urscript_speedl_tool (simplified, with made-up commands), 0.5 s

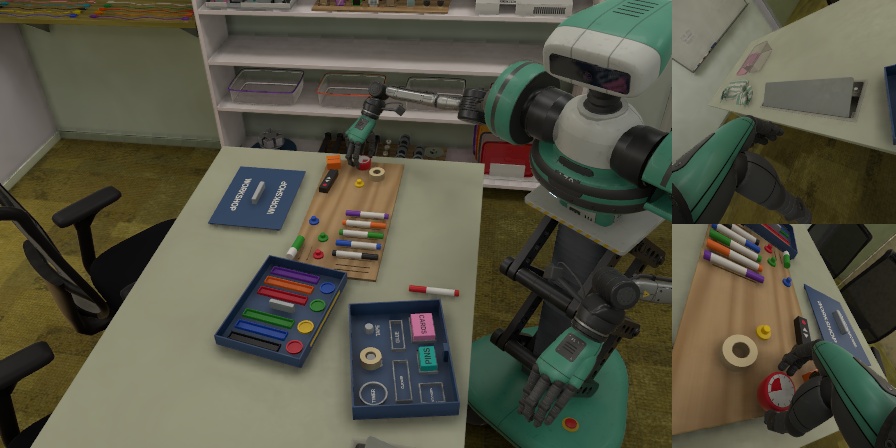R 16 1159 1754, 0 100 0, -70 0 -71, 56, tips 15 11 124, 24 82 125, 6 82 125, -10 40 66, -21 39 59. L 307 951 685, -1 100 0, 79 1 62, 96, tips 15 12 123, 21 -106 124, 4 -106 125, -13 -107 122, -28 -104 102. Base. Camera 1196, -4 63 78, 100 6 0

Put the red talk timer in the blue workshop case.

right: speedl(in_tool([-0.001, 0.000, 0.002, 0.00, 0.00, 0.00]), a=5)
right: rq_move(140)
right: set_thumb([0.000, 0.002, 0.000])
right: set_index([0.000, -0.017, 0.000])
right: set_middle([0.000, -0.017, 0.000])
right: set_ring([0.000, 0.000, 0.000])
right: set_little([0.000, 0.000, 0.000])
left: speedl(in_tool([0.000, 0.000, 0.000, 0.00, 0.00, 0.00]), a=5)
left: rq_move(0)
left: set_thumb([0.000, 0.000, 0.000])
left: set_index([0.000, 0.000, 0.000])
left: set_middle([0.000, 0.000, 0.000])
left: set_ring([0.000, 0.000, 0.000])
left: set_little([0.000, 0.000, 0.000])
set_base([0.000, 0.000, 0.000])
